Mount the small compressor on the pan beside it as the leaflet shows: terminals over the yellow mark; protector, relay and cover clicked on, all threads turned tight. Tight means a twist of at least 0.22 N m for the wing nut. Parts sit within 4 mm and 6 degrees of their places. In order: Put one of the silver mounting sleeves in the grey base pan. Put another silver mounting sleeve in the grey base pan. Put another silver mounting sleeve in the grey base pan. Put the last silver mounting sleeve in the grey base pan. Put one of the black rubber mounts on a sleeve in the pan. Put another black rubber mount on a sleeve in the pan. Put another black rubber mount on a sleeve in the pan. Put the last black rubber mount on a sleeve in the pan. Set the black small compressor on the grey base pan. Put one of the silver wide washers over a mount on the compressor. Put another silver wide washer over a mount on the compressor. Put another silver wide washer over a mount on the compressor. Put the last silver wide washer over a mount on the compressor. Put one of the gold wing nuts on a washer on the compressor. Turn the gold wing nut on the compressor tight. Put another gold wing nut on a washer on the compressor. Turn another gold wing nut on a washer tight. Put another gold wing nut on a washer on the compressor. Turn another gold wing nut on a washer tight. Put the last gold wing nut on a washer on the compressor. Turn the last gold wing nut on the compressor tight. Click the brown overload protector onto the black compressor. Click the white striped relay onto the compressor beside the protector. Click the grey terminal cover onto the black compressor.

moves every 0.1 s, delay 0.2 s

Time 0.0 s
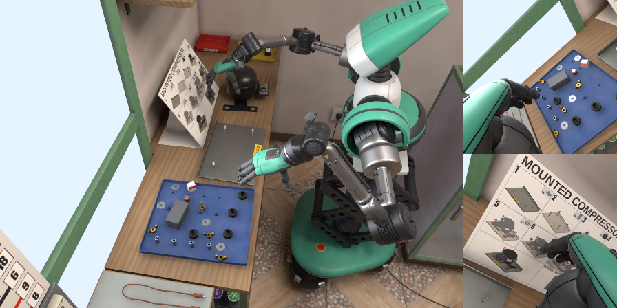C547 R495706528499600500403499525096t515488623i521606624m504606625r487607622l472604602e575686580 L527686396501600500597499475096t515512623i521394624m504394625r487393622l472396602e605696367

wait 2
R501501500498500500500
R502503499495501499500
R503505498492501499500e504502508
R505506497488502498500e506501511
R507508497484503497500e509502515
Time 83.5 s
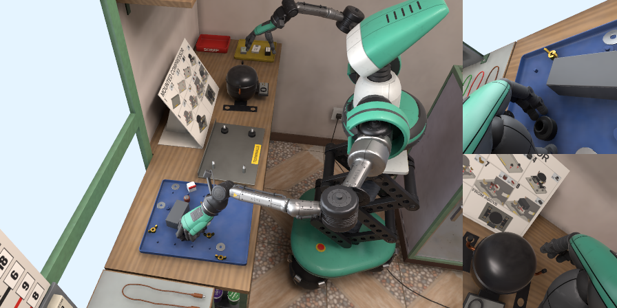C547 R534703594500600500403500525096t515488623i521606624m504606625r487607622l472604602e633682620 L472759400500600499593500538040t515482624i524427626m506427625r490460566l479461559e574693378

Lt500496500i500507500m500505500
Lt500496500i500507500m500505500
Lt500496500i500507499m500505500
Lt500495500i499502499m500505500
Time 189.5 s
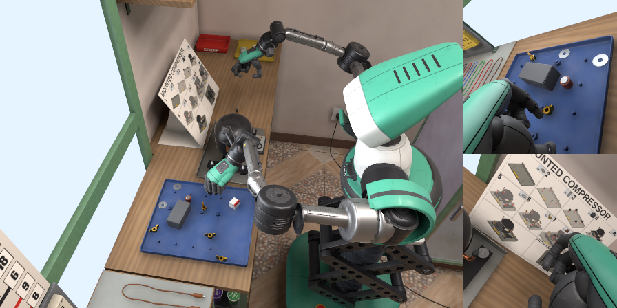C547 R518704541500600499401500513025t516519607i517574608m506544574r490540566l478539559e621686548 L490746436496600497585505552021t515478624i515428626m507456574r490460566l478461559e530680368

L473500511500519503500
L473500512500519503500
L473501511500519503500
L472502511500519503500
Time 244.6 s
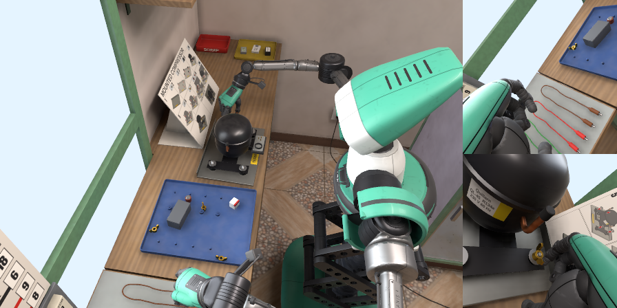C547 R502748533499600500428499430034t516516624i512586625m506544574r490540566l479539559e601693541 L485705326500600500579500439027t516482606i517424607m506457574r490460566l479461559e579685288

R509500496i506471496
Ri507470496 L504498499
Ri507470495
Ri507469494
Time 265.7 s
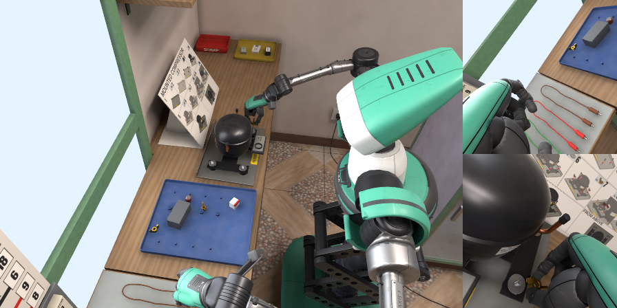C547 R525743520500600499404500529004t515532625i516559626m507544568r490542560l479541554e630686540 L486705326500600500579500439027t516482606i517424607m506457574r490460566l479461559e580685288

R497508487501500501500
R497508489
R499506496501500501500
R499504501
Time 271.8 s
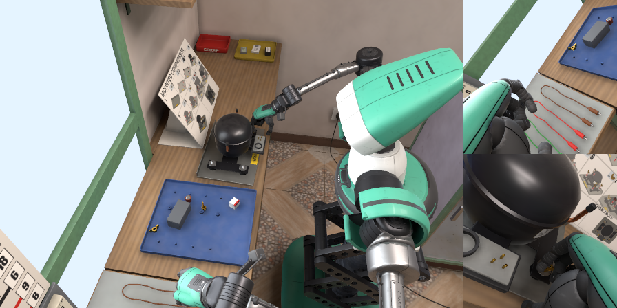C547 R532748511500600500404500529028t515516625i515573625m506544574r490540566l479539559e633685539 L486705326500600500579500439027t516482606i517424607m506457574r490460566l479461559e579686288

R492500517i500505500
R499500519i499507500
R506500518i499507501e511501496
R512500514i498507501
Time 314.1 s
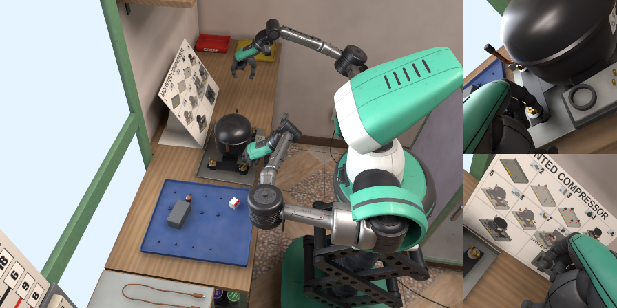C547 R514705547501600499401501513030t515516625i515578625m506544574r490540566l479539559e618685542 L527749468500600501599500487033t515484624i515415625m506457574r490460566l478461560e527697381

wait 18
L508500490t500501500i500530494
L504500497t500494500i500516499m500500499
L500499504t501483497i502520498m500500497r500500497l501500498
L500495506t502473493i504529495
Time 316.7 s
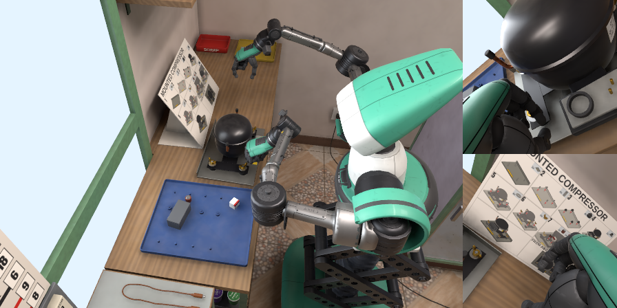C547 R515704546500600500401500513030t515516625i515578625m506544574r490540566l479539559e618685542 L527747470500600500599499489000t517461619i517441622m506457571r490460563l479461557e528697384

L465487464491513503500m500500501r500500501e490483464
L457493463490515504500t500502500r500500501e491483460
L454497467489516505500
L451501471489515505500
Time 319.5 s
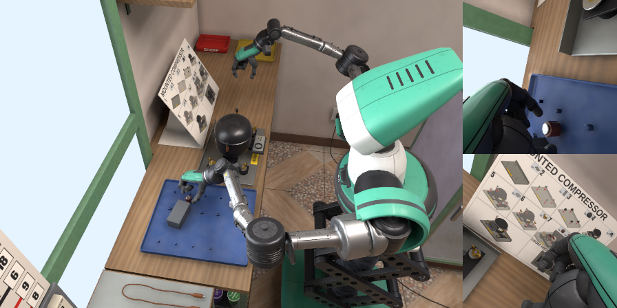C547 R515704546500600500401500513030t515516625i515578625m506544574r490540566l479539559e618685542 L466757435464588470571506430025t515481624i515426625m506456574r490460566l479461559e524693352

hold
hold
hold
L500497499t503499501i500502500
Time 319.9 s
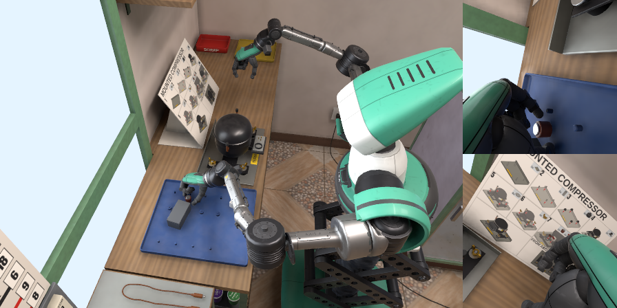C547 R515704546500600500401500513030t515516625i515578625m506544574r490540566l479539559e618685542 L467760436463588470571506430023t513479624i515427625m506456574r490460566l478461559e524694353

L502491499t502496501i499504500e499492498
L502490500i500504500
Lt500495500i500505500
Lt500495500i500505500
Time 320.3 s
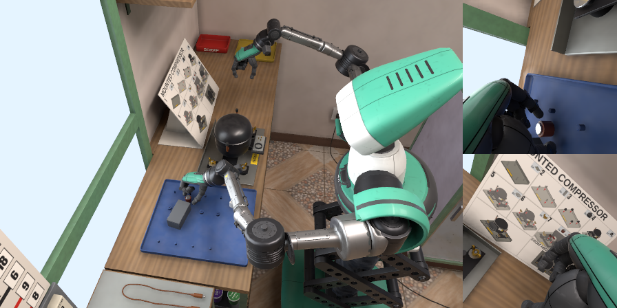C547 R515704546500600500401500513030t515516625i515578625m506544574r490540566l479539559e618685542 L467758436464588470571506430020t515477625i515428625m506457574r490460566l478461560e524693353

Lt500495500i500505500
Lt500495500i500505500
Lt500495500i500505500
Lt500495500i500505500
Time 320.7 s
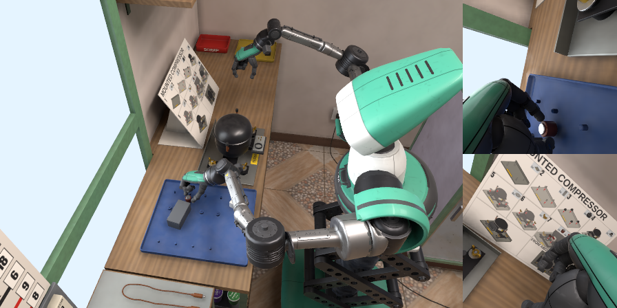C547 R515704546500600500401500513030t515516625i515578625m506544574r490540566l479539559e618686542 L467757436463588470571506430013t515472625i515433625m506457574r490460566l478461560e524692352

Lt500497500i500501500
Lt500496499i500505499m500500499r500500499l501500499
Lt500493497i501508497m500500497r500500497l501500497
hold
L503492500500502500500t501491497i502510497m500500497r500500497
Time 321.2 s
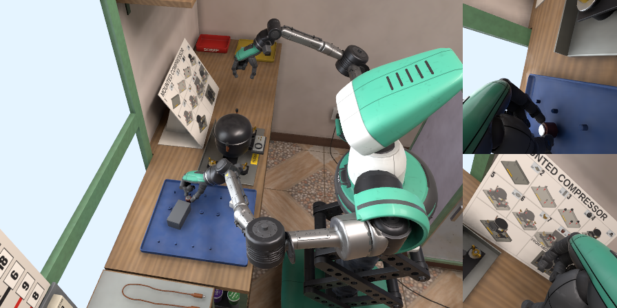C547 R515704546500600500401500513030t515516625i515578625m506544574r490540566l479539559e618685542 L467757436463588470571506430007t515468625i515436626m506456574r490460566l479461559e524692352

L509478501500504500500t501490498i501509498m500500497r500500497l501500498
L518464503500508500500m500500497l501499498
L529457506500513500500i501508498m500500497r500500497l501499498
L537458509500516500500i500502499m500500497r500500497l500500498e504476482
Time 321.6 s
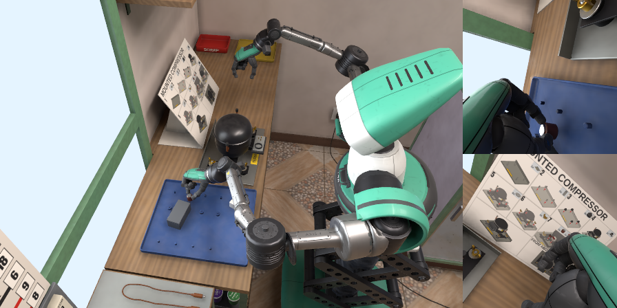C547 R515704546500600500401500513030t515516625i515578625m506544574r490540566l479539559e618686542 L469752436462588472568506427000t515464623i516443624m506456570r490460562l479461556e524691351

L542461513500518500500t499505502i499495502m500500506r500500505l500501505e504477486
L536472513500516499500t499502502i499498502e503483492
L521487508t499500502
Lt500496501i500503501l500500501
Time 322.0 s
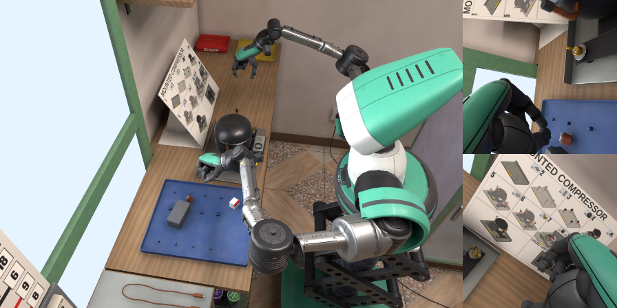C547 R515704546500600500401500513030t515516625i515578625m506544574r490540566l479539559e618685542 L484736440456588481550506414000t515461623i516444624m507457570r490460563l479461557e525682344

Lt500495500i500504500
L500500500500500500500t500499500i500502500
L493505496500497500500t500509500i499494500
L483513492500491500500t500515500i499488500
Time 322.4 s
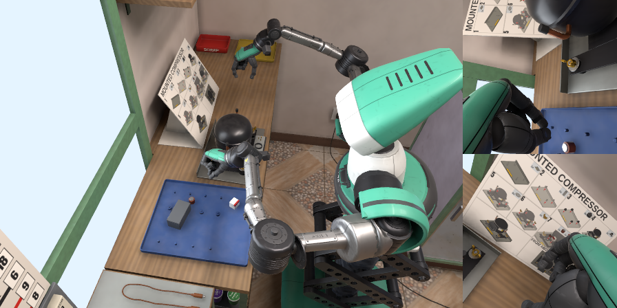C547 R515704546500600500401500513030t515516625i515578625m506544574r490540566l479539559e618686542 L487734441456588483546506411000t515459625i516445626m506456574r490460566l479461560e525680343

L474522487500486500500t500518500i499483500
L469527485499484500500t500519500i499481500
L469528485499484500500
L473525487500486500500t500508499
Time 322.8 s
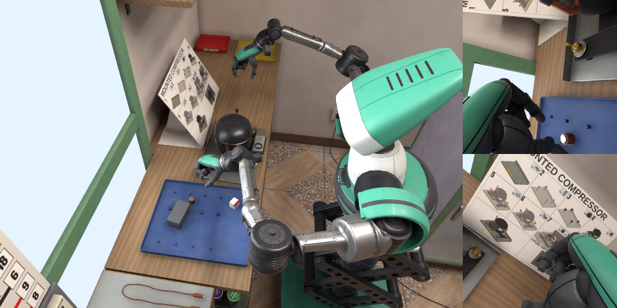C547 R515704546500600500401500513030t515516625i515578625m506544574r490540566l479539559e618686542 L480740438459588477557506418015t515474625i515432626m506456574r490460566l479461559e525683344

L483517492500491501500e499507507
L492507496
L499501499500499501500
hold
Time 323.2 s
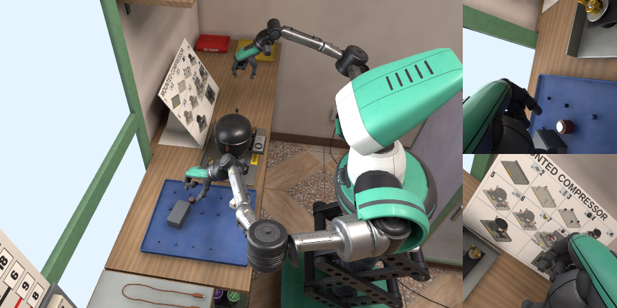C547 R515704546500600500401500513030t515516625i515578625m506544574r490540566l479539559e618686542 L470749433464588470570505429031t515485624i515422626m506456574r490460566l479461559e524688348

hold
L500507501t500496501i500505500
L499514502t500495501i500506500
L500518502t500495500i500506499
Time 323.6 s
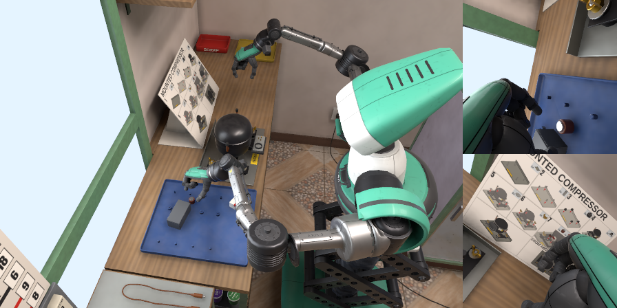C547 R515704546500600500401500513030t515516625i515578625m506544574r490540566l479539559e618685542 L470749433463588470570505429031t515485624i515422626m506456574r490460566l479461559e524688348

L500516501t500495500i500506500
L500512500t500499500i500502500
L500508500t501495499i501505499m500500499r500500499l500500499
Lt500498500i500502500m499500500r500500501l500499500
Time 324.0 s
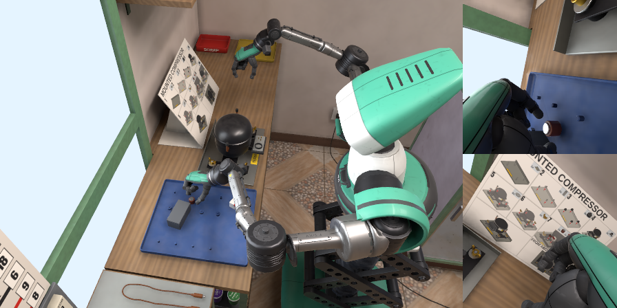C547 R515704546500600500401500513030t515516625i515578625m506544574r490540566l479539559e618685542 L470755434464588470570505429022t515480625i515428625m506456574r490460566l479461559e524691350

Lt500497499i500504499r499500500l500499500
Lt500494499i500506499m500500498r500500498l500500499
Lt500499500i500499500m500500501r500499500l500501500
Lm500500501r500500501
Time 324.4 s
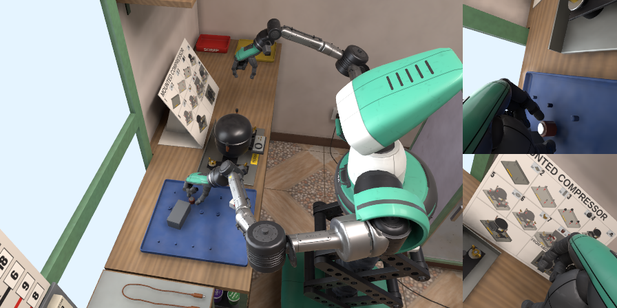C547 R515704546500600500401500513030t515516625i515578625m506544574r490540566l479539559e618685542 L470757434463588470570505429017t515476624i515431625m506456574r490460566l479460559e524693350

hold
hold
L500500499t500496500i500504500
L499500499
Lt500496500i500504500
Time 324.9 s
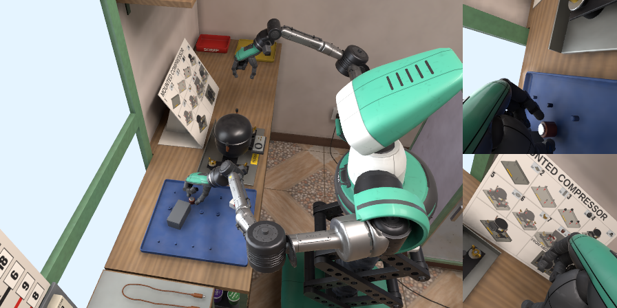C547 R515704546500600500401500513030t515516625i515578625m506544574r490540566l479539559e618685542 L470757434463588470570505429016t515475624i515431625m506457574r490460566l478461559e524693350

Lt500496500i500504500
Li500504500
Lt500497500i500505500
Lt500499499i500503499
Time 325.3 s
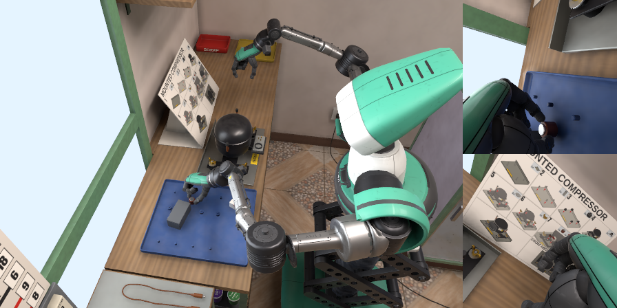C547 R515704546500600500401500513030t515516625i515578625m506544574r490540566l479539559e618685542 L470757434463588470570505429009t515470624i516435626m506457574r490460566l478461559e524693350

Lt500494498i500506498m500500498r500500498l501499499
L500499499t501492497i501508497m500500497r500500497l501499497
Li501507498
Li501507498m500500497r500500497l501500497
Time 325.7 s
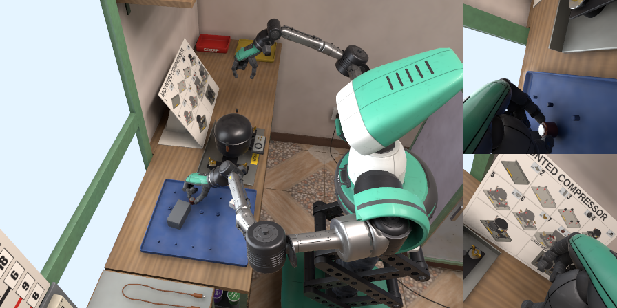C547 R515704546500600500401500513030t515516625i515578625m506544574r490540566l479539559e618685542 L470757434463588470570505429008t515470624i515437625m506456574r490460565l479461559e524693350

Lm500500497r500500497
Lm500500497l500500498
Lm500500497r500500497l500500498
hold
Lm500500497r500499497l500499498
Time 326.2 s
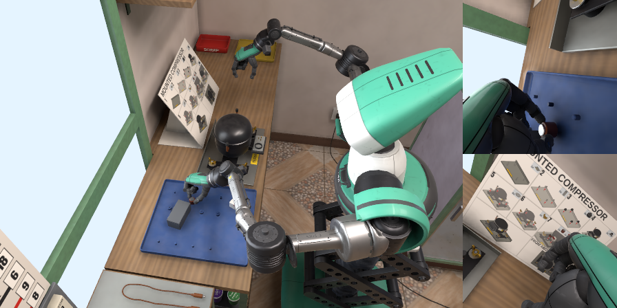C547 R515704546500600500401500513030t515516625i515578625m506544574r490540566l479539559e618685542 L470757433463588470570505429008t516469624i515437625m506456569r490460561l479461555e524692350

L501498500
L501495500m500500497r500499498l500499498
L500492500
L500491500t500492498m500499497r500499498l500499499
L500494500
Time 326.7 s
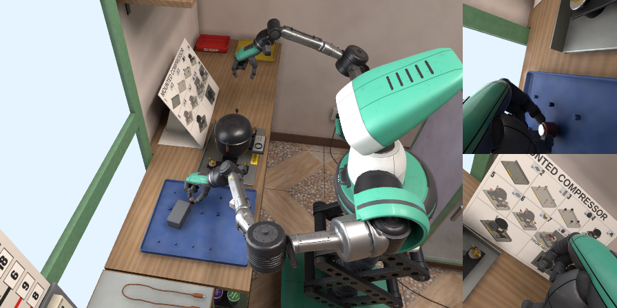C547 R515704546500600500401500513030t515516625i515578625m506544574r490540566l479539559e618685542 L470757433463588470570505429008t516469624i515437625m506456566r490459558l478460552e524692349

hold
Lt500492499r500498499
hold
hold
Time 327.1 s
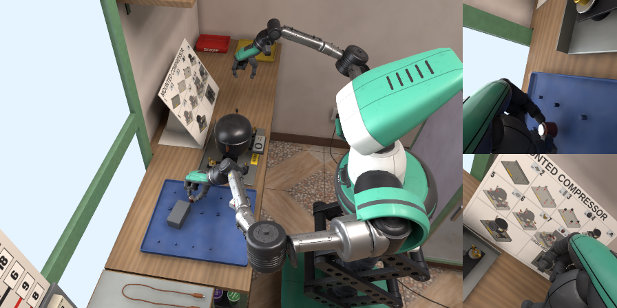C547 R515704546500600500401500513030t515516625i515578625m506544574r490540566l479539559e618685542 L470754433463588470570505429008t515469624i515437625m506455563r490458556l478459551e524691349

L506493503500502500500e500493499
L515484507500506500500e500488497
L525475513500510500500e500485496
L534472517500514500500e501485494
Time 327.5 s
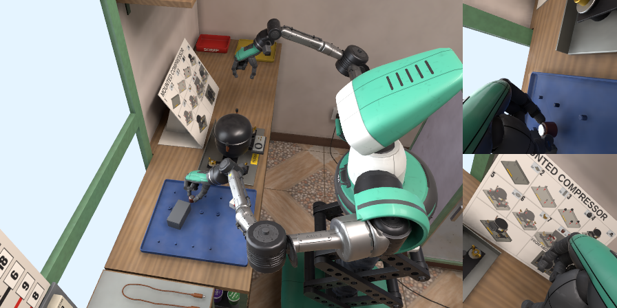C547 R515704546500600500401500513030t515516625i515578625m506544574r490540566l479539559e618685542 L470754433463588470570505429008t515469624i515437625m506455563r490457556l478459551e524691349

L540470520500517500500e501485496
L541470520500517500500e502484497
L542474522499517500500e501486501
L542476525499518500500e501486505
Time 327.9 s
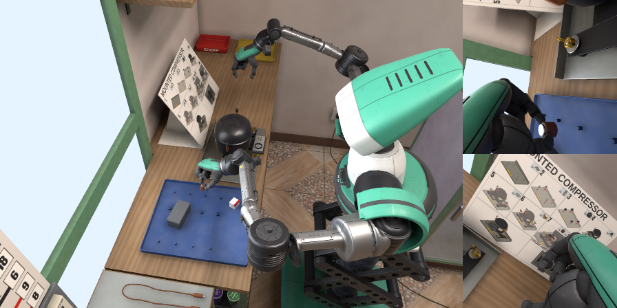C547 R515704546500600500401500513030t515516625i515578625m506544574r490540566l479539559e618686542 L481745439459588476559506419008t515469624i515437625m506455563r490457556l478459551e524684347

L544483528499518499500e499491510
L543487530500518499500e499493513
L543494531500517500500e498497518
L542495532500517500500e499496522
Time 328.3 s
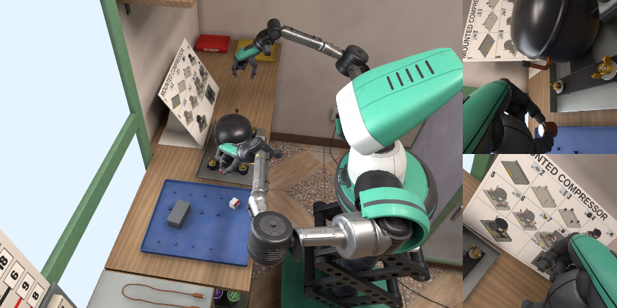C547 R515704546500600500401500513030t515516625i515578625m506544574r490540566l479539559e618685542 L499733450453588488534505406008t515469624i515437625m506455563r490457556l478459551e525679349

L542499534500517500500e499499526
L539499537501518500500e500500528
L535501539501518500500
L532500542500517500500
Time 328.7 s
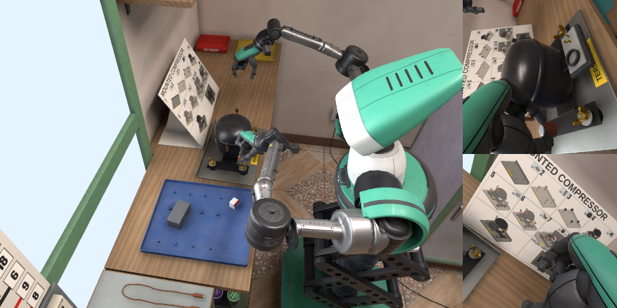C547 R515704546500600500401500513030t515516625i515578625m506544574r490540566l479539559e618686542 L516732464452588499511504401008t515469624i515437625m506455563r490457556l478459551e524678357

L527503538500515500500
L520507531501512500500
L512508519501508500500
L505504508
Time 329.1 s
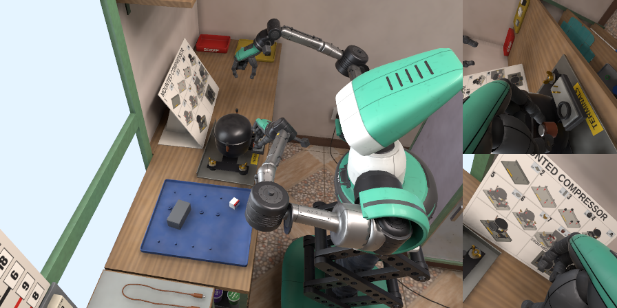C547 R515704546500600500401500513030t515516625i515578625m506544574r490540566l479539559e618686542 L530732480453588510487504401008t515469624i515437625m506455563r490457556l478459551e525679370

hold
hold
hold
L499504499
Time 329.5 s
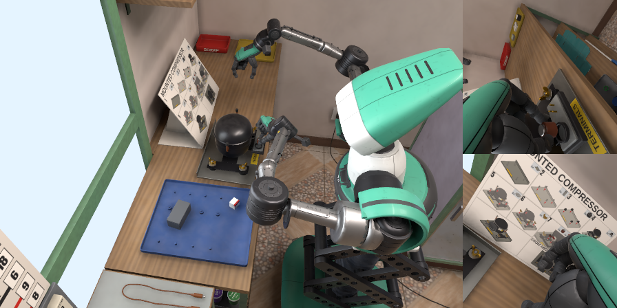C547 R515704546500600500401500513030t515516625i515578625m506544574r490540566l479539559e618686542 L533734485453587514480505402008t515469624i515437625m506455563r490457556l478459551e525681374

L498507498
L498508499
L499505500
L499504501
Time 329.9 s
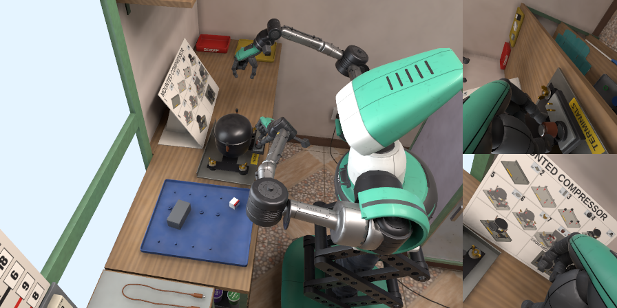C547 R515704546500600500401500513030t515516625i515578625m506544574r490540566l479539559e618686542 L532736485453587514480505402008t515469624i515437625m506455563r490457556l478459551e525682374

L498503502
L496502502
L496503502
hold
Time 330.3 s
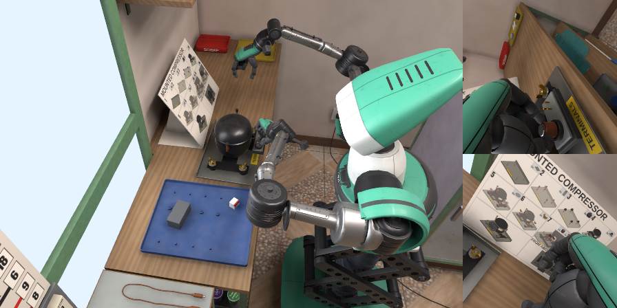C547 R515704546500600500401500513030t515516625i515578625m506544574r490540566l479539559e618686542 L532738485453587514480505402008t515469624i515437625m506455563r490457556l478459551e525683374

L500504502e501498503
L501504501
L501504500
L499504499t501490497i501504499
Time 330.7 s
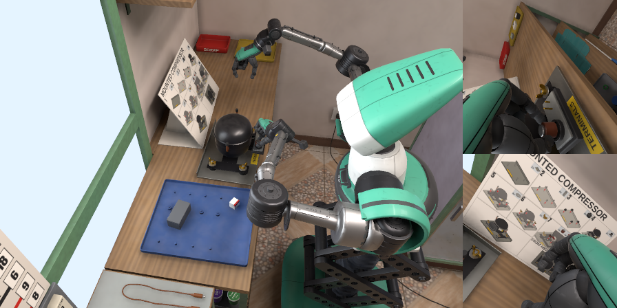C547 R515704546500600500401500513030t515516625i515578625m506544574r490540566l479539559e618686542 L531738485454587514480505402008t515470624i515438625m506455563r490457556l478459551e525682375

L498504499
L498504500
L498504501
L498504502
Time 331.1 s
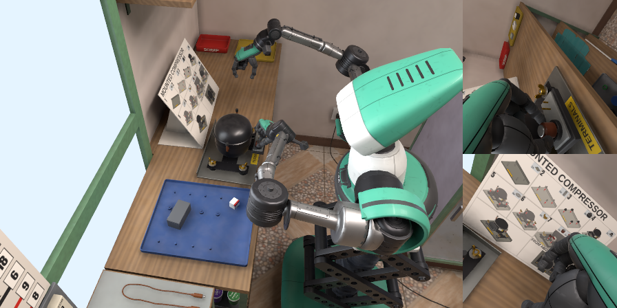C547 R515704546500600500401500513030t515516625i515578625m506544574r490540566l479539559e618685542 L532738485453587514481505402009t514470624i516438625m506455563r490457556l478459551e525682374

hold
hold
hold
L499500501
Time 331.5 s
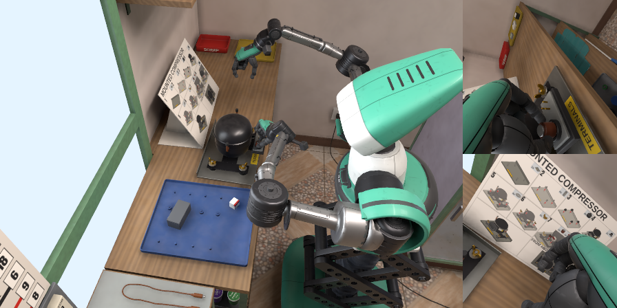C547 R515704546500600500401500513030t515516625i515578625m506544574r490540566l479539559e618685542 L532739485453587514481505402009t514470624i516438625m506455563r490457556l478459551e525682374

L500498500500500499500
L500497500498500493500
L499497500497500487500t502490498
L499498501498500489500
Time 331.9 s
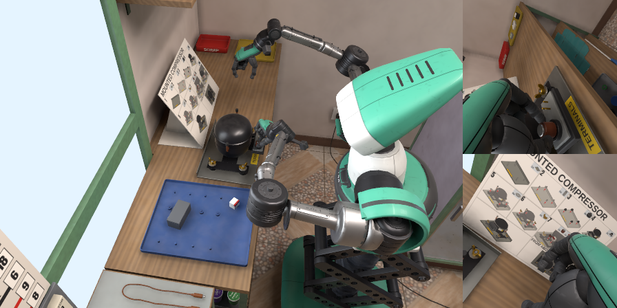C547 R515704546500600500401500513030t515516625i515578625m506544574r490540566l479539559e618685542 L532738485454588514481505402009t514470624i516437625m506455563r490457556l478459551e525682374

L498501501t502495499i500504499m500500501r499500501
L497502501t502497499i500504499m500500502r500501502l501500501
L496503502m500501504r500501503l501501502
L498503502t501495499l501501502
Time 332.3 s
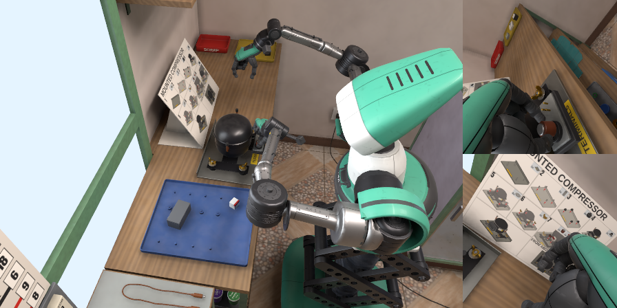C547 R515704546500600500401500513030t515516625i515578625m506544574r490540566l479539559e618685542 L531738485465593511481505402008t515469624i515436625m506455563r490457556l478459551e525682374

L501503503t500494498i500504499
L502502501t499495499
L503502498t500494499
L501502497t501494499i501506499m500499499
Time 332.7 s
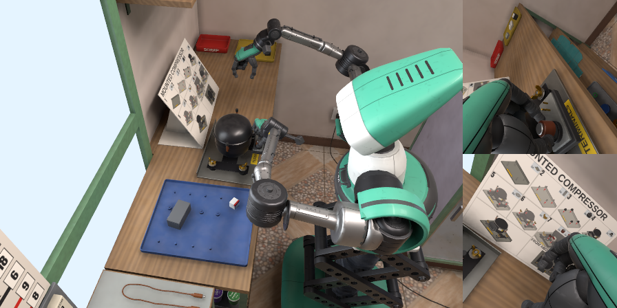C547 R515704546500600500401500513030t515516625i515578625m506544574r490540566l479539559e618685542 L531739486465593511481505402008t516469624i515436625m506456566r490458559l479460553e525683375

L499502497t501493499i501507499r500500499l500499499
L499503499t501493498i501508498m500499498r500500498
L499503500m500500498l500499498
L499503501i501509498r500499498
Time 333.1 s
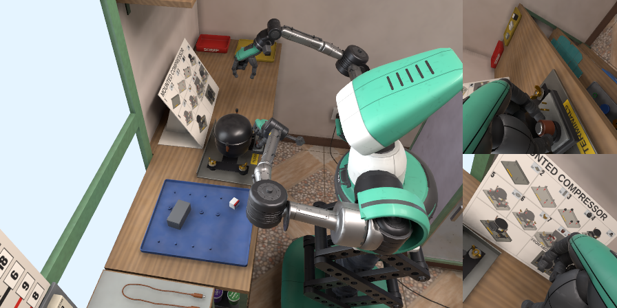C547 R515704546500600500401500513030t515516625i515578625m506544574r490540566l479539559e618685542 L531739485465593512481505402008t515468624i515436625m506456565r490458558l479459553e525683374

Li501508498m500500499
hold
hold
L500500500
L500498500500500500500
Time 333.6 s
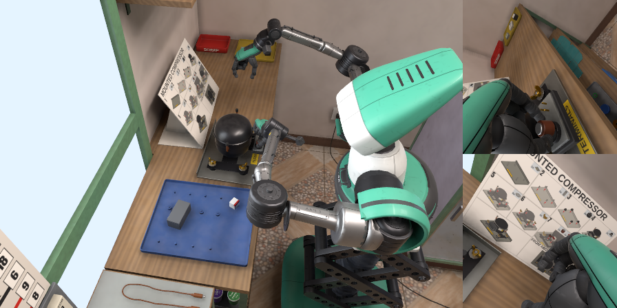C547 R515704546500600500401500513030t515516625i515578625m506544574r490540566l479539559e618685542 L531739486465593512481505402008t515469624i515437625m506455563r490457556l478458551e525683374

L501498497
L502498495i501506499
L501499496t501496499i500503499m500500501r499501501l500500501
L499501499m500500502r500501502l500501502
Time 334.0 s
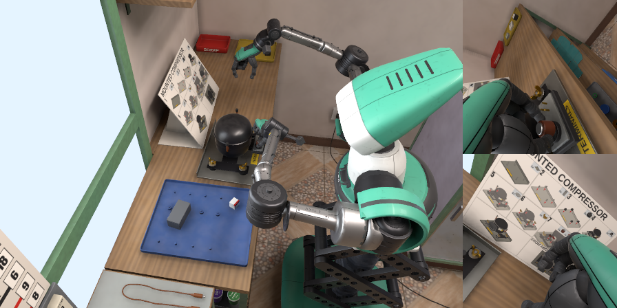C547 R515704546500600500401500513030t515516625i515578625m506544574r490540566l479539559e618685542 L532739485465593512481505402008t515469624i515437625m506455563r490457556l478458551e525683374

L497502501m500501503r500501503
L497502502t500497499m500501503l501501502
L499502502
L502502502
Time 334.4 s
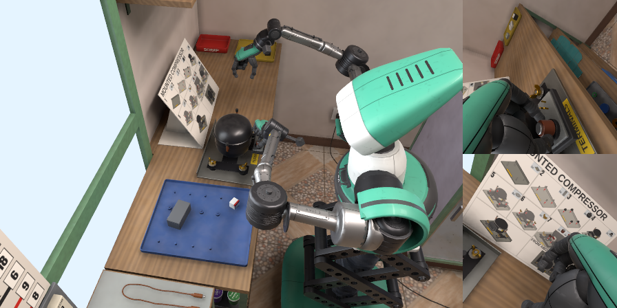C547 R515704546500600500401500513030t515516625i515578625m506544574r490540566l479539559e618685542 L531739485465593512481505402008t515469624i515436625m506456565r490458558l478459553e525683373

L503502500
L503502499t501494499m500500501r500501501
L502502498t502493499
L500502498t503493499i501504500m500499500r500500499
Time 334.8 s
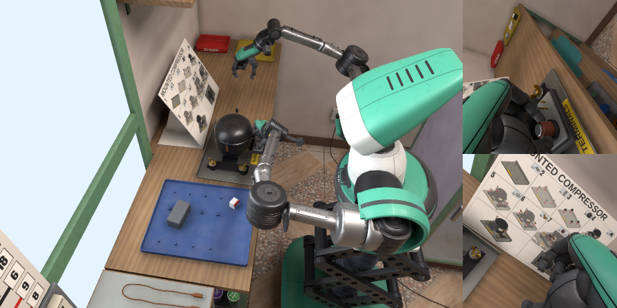C547 R515704546500600500401500513030t515516625i515578625m506544574r490540566l479539559e618685542 L531739485465593512481505402009t514470624i515437625m507457567r490458559l479460554e525684374

L500502499t503492498i501506499m500499498l500499499
L501502501i501508498r500499498l500499498
Lt502494499i501508498m500499498r500499498
Lt502495499i501506499m500500499
